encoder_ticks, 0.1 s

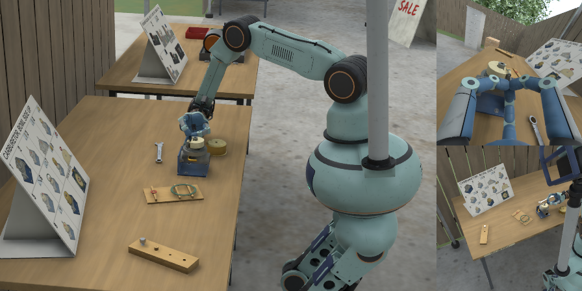R joints 31 66 83 63 105 -61, 437 -39 95, 0 100 0, 99 0 -17, 0, tips 0 -8 132, 7 4 132, -7 4 132. Torso joints 277. Base. Camera 198 1832 852, 7 -92 -38, -99 -10 4
2397,2802,2991,2766,3243,1356,0,0,-8,132,7,4,132,-7,4,132,277,0,0,2048

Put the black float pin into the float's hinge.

2394,2800,2995,2768,3240,1354,0,0,-3,129,0,2,128,-1,0,127,277,0,0,2048
